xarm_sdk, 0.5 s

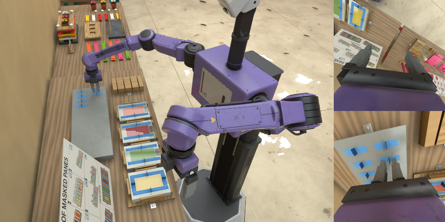R 480 -634 39, 0 0 -100, -96 28 0, 18. L 520 334 423, 0 0 -100, 0 100 0, 94. Base. Camera 765 673 1054, -38 -63 -68, -87 49 2
right.set_servo_cartesian([480.5, -633.7, 39.4, 179.8, 0.0, -106.6])
right.set_gripper_position(166)
left.set_servo_cartesian([520.3, 334.0, 423.5, -180.0, 0.0, -180.0])
left.set_gripper_position(850)
base.move(0.0, 0.0, 0.0)

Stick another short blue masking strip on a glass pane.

right.set_servo_cartesian([480.8, -634.1, 16.3, 179.8, 0.0, -106.6])
left.set_servo_cartesian([520.5, 334.1, 423.4, -180.0, 0.0, -179.9])
